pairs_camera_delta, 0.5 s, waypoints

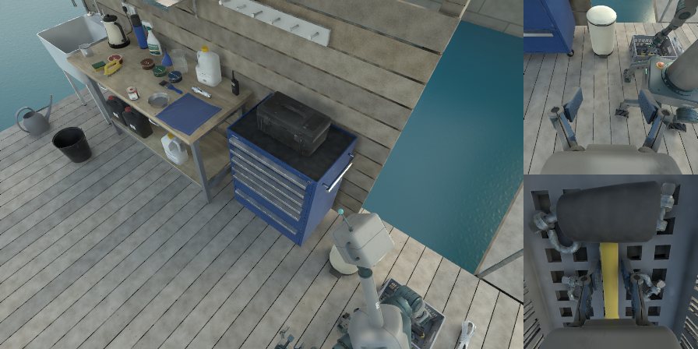R 937 974 2081, -20 45 87, 66 -59 46, 35. L 164 790 1446, 57 -12 81, 72 55 -42, 89. Base. Camera 2281, 0 -60 -80

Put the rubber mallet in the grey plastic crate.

R: position x=+3 y=-63 z=-87 rotation rx=+0.4 ry=-0.2 rz=+0.5 | base forward=+0 left=+0 turn_left=+0.0
